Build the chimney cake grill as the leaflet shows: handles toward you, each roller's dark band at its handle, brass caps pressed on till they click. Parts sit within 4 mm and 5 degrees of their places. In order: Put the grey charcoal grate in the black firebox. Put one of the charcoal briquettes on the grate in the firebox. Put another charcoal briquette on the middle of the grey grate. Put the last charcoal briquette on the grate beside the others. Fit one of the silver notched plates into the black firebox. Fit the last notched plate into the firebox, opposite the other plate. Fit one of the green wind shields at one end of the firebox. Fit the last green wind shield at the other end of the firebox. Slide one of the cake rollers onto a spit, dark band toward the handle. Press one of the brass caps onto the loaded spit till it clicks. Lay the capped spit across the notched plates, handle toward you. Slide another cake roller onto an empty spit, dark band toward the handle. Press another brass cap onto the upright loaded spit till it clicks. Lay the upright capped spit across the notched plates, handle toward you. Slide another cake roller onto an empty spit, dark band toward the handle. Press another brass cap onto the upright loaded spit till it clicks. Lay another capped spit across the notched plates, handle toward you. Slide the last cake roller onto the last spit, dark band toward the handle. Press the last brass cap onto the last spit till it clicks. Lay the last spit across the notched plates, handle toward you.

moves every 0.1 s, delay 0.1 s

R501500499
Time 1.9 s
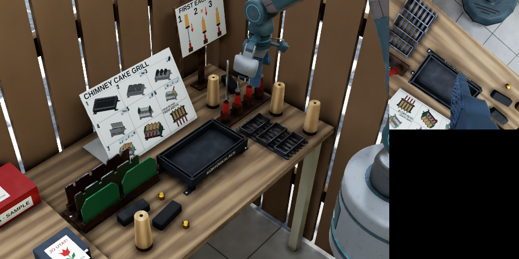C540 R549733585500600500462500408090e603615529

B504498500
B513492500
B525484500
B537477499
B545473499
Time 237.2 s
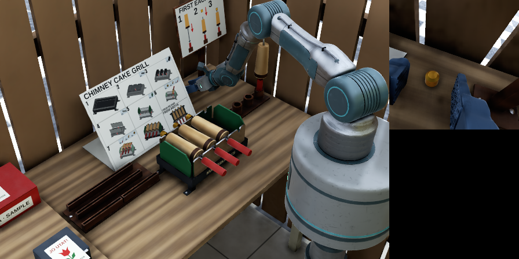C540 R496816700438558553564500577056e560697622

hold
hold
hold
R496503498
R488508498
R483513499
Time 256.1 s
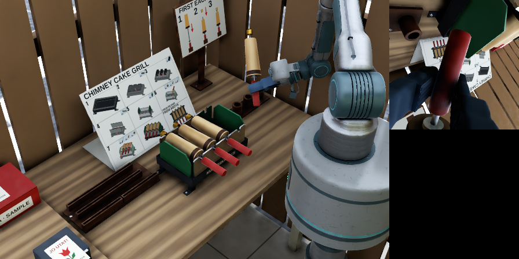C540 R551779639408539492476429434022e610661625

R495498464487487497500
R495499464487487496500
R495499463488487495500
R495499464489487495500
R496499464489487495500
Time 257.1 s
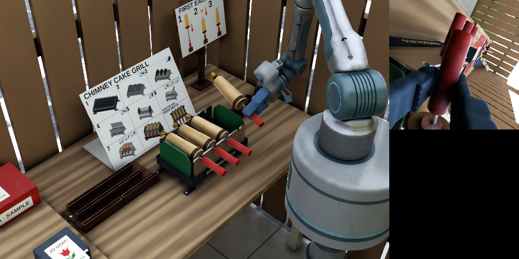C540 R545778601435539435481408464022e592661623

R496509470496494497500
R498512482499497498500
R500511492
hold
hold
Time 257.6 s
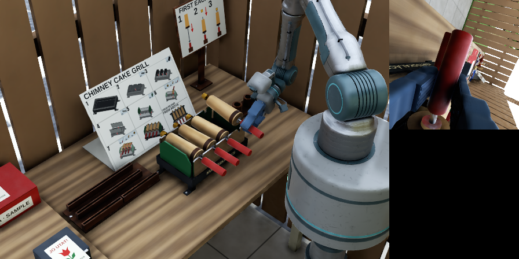C540 R543783591443537427479407469022e584666624

hold
R500504498501498500500
R501509497500495499500
R500512497499495499500
R500513498500496500500
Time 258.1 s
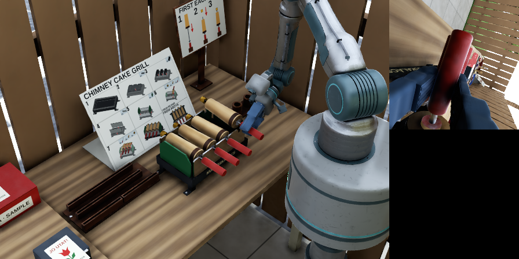C540 R543786590448537423478407470022e582669624

R501514499
R501514499
R501512499
R501510499501500500500
R501506499
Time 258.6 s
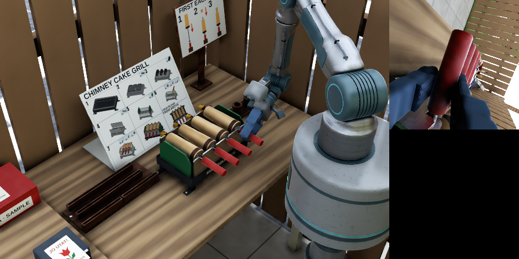C540 R543792590449537422479407469022e580675626

hold
hold
R500501499499500500528
hold
hold
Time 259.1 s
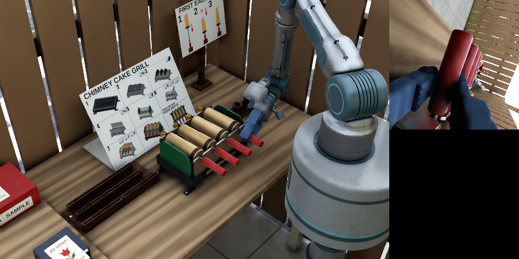C540 R543793590449537422478407471024e580676626

hold
hold
hold
R504499501
R508495505
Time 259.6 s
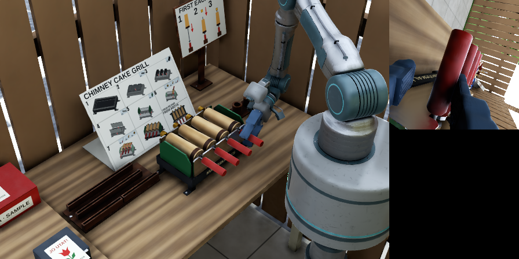C540 R543793590449537422478407470050e580676626

R515490511
R521487517
R524482519
R521477516
R516476511
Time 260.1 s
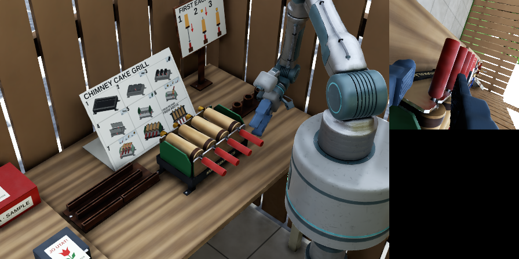C540 R553786598449537422478407470050e589671627

R511479507
R506486504
R503494501
R501499499500500500500
hold
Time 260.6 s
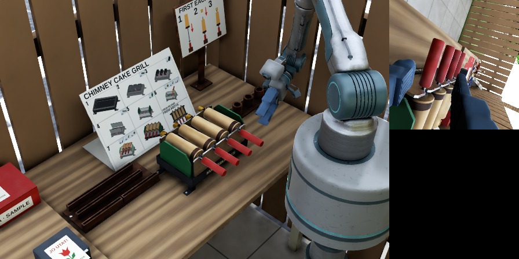C540 R557778601449537422478407470050e594663625

hold
hold
hold
hold
hold
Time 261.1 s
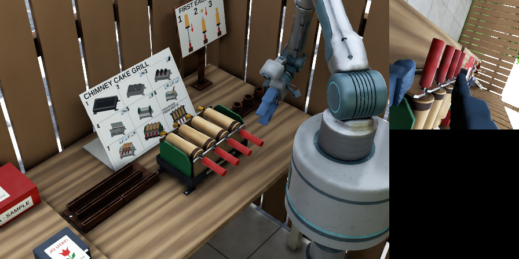C540 R557778601449537422478407470050e594663625

hold
hold
hold
hold
hold
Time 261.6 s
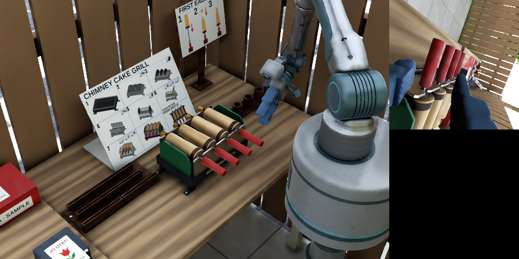C540 R557778601449537422478407470050e594663625

done
